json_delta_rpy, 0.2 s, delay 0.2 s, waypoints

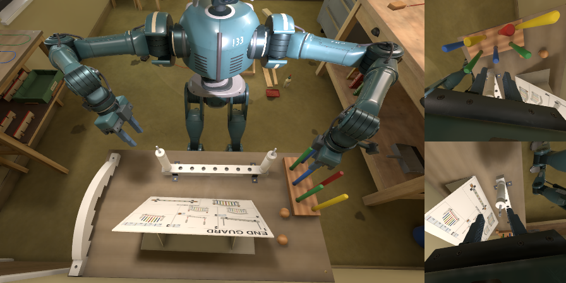R 409 -267 283, 18 33 -93, -98 11 -15, 48. L 470 315 245, 0 0 -100, 88 -47 0, 34. Base. Camera 726 -16 807, -50 0 -87, -2 100 1

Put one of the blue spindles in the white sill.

{"right": {"position": {"x": -8.3, "y": -56.3, "z": 25.7}, "rotation": {"roll": -10.4, "pitch": 2.1, "yaw": 14.3}}, "left": {"position": {"x": 6.7, "y": 16.0, "z": -12.9}, "rotation": {"roll": 0.4, "pitch": -0.1, "yaw": -1.7}}, "base": {"forward": 0.4, "left": 0.2, "turn_left": 0.0}}
